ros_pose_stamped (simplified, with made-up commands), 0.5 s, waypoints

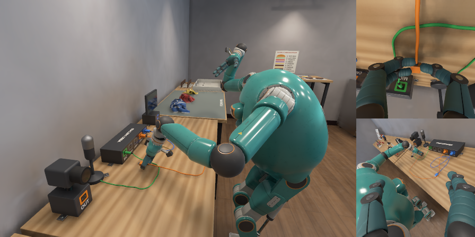R 231 -211 399, 40 77 -50, 71 -60 -37, 126, tips 0 -75 146, 12 74 147, -12 74 147. L 560 279 30, 44 -12 -89, 6 99 -10, 11, tips 0 17 130, 12 -7 130, -12 -15 131. Base. Camera 269 982 518, 19 -92 -34, -98 -20 0
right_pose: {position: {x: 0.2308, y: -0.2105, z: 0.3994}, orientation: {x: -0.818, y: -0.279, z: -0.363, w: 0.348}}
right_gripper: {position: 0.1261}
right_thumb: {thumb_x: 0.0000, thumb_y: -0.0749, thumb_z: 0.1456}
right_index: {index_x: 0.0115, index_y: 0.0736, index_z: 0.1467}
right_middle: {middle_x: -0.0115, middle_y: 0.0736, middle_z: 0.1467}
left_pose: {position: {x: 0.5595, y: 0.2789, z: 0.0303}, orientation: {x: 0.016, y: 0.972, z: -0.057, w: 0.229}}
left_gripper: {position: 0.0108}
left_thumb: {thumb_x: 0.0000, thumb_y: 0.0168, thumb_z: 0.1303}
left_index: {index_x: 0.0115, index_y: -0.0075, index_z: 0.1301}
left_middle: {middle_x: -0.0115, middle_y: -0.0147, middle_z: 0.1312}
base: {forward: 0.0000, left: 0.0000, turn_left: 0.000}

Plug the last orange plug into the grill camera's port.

right_pose: {position: {x: 0.2309, y: -0.2107, z: 0.3993}, orientation: {x: -0.818, y: -0.279, z: -0.363, w: 0.348}}
left_pose: {position: {x: 0.5595, y: 0.2613, z: 0.1576}, orientation: {x: 0.019, y: 0.955, z: -0.058, w: 0.289}}
left_gripper: {position: 0.0000}
left_thumb: {thumb_x: 0.0000, thumb_y: -0.0037, thumb_z: 0.1167}
left_index: {index_x: 0.0115, index_y: 0.0081, index_z: 0.1214}
left_middle: {middle_x: -0.0115, middle_y: 0.0028, middle_z: 0.1215}
base: {forward: -0.0001, left: 0.0000, turn_left: 0.000}
